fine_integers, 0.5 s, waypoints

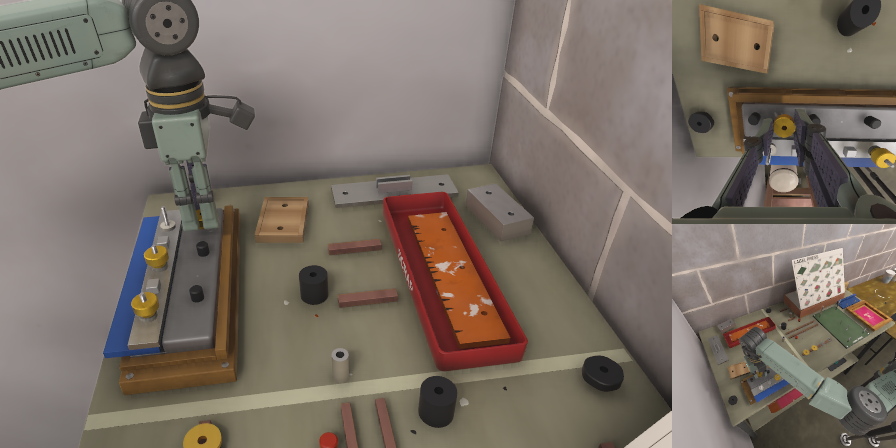R 824 1 86, 0 0 -100, -81 -59 0, 26. Base. Camera 391 -442 484, 71 39 -59, 47 -88 -3
82409,124,8650,27989,-14220,-14,2557,0,0,0

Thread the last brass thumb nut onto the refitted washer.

82166,1090,11705,31381,-1020,8,1509,-20,13,0
